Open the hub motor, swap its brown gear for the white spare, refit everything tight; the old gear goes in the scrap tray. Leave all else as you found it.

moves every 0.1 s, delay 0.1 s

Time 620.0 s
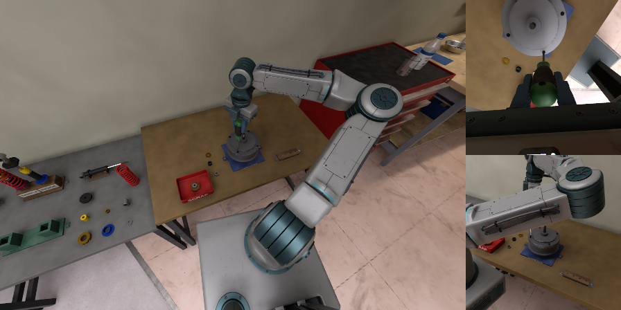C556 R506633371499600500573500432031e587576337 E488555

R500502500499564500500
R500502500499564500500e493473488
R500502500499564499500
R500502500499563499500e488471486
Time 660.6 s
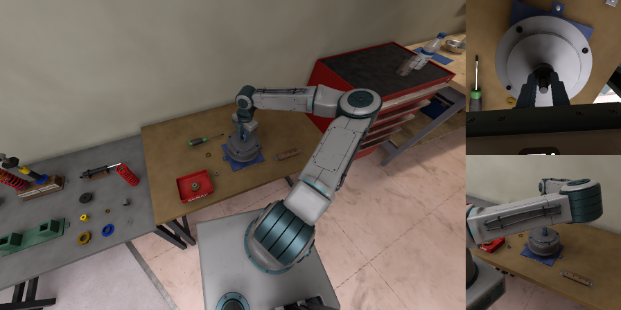C556 R512666386500600500570500429020e585585343 E488555

hold
hold
R500502500500500500526
hold
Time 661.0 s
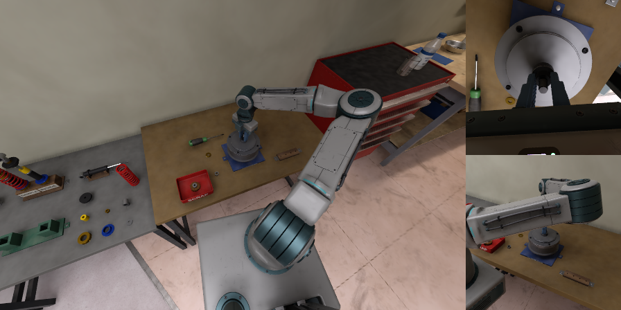C556 R512666386500600500571500429020e585585343 E488555

R500502500
R500500500
R500498500
R500492500
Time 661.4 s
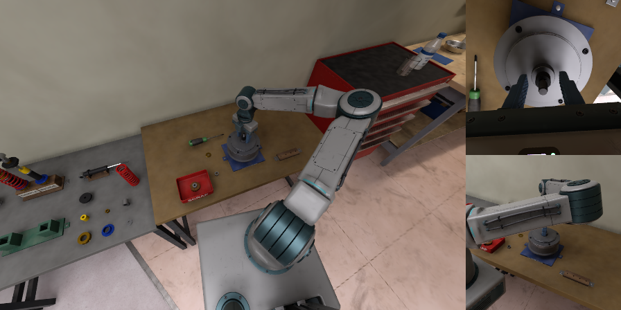C556 R512666386500600500571500429046e585585343 E488555

R500483500e501494497
R500474500e501490495
R497470501
R487476499
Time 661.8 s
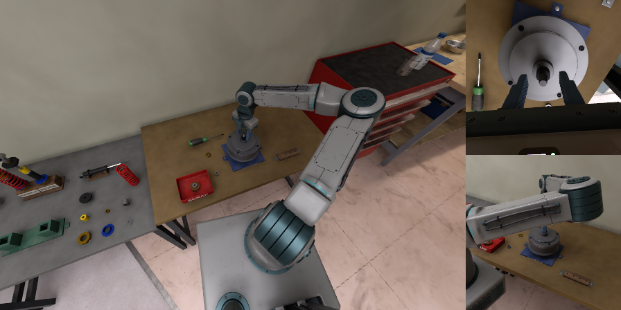C556 R512660386500600500571500429046e585583342 E488555

R474486498
R460500498e474501519
R452512497e467508525
R450522496e463513527
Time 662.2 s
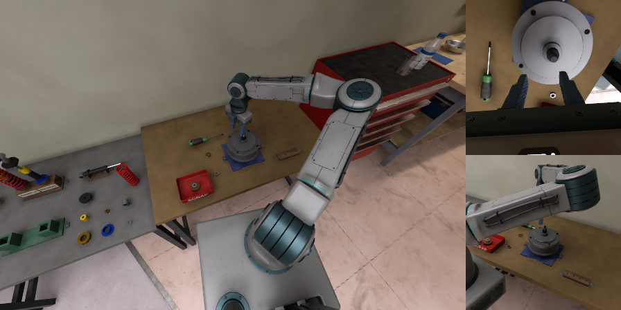C556 R502654386500600500571500429046e578579345 E488555

R452527497e462515525
R456532497e463519523
R459537497e463523521
R464541497e467526518
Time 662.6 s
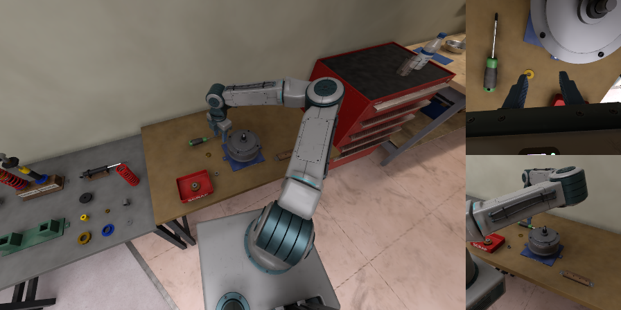C556 R482665384500600500571500429046e563585356 E488555

R469544497e470527515
R477544498e474528512
R484542498e480527509
R491536499
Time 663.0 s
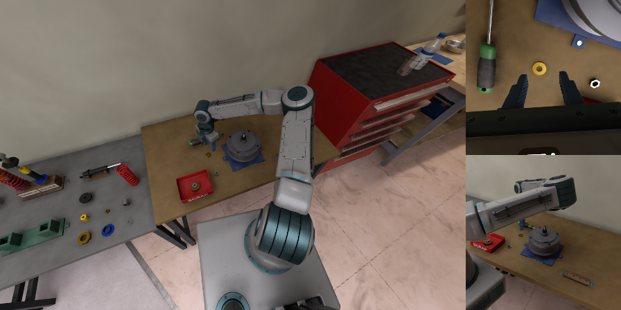C556 R469682383500600500571500429046e550596362 E488555

R496529499
R499520499
R499512500
R500506500
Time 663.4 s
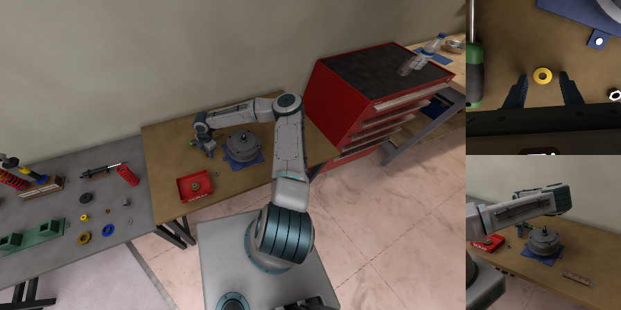C556 R467695383500600500571500429046e546604364 E488555

hold
hold
hold
R500500501500500500460
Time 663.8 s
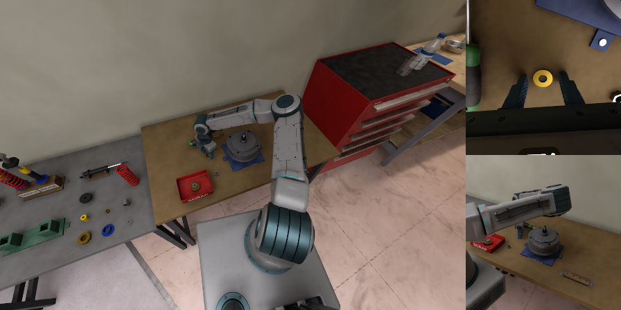C556 R467697383500600500571500429046e546604364 E488555

R500500501500500500460
R500500500500500500471
hold
R500495500
R501488500e503495499
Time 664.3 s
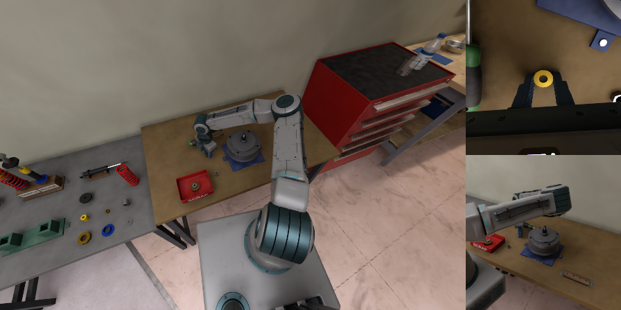C556 R467697383500600500571500429028e546604364 E488555

R504476500e508487497
R509463500e513479495
R516454501e519472492
R524453501e527470488
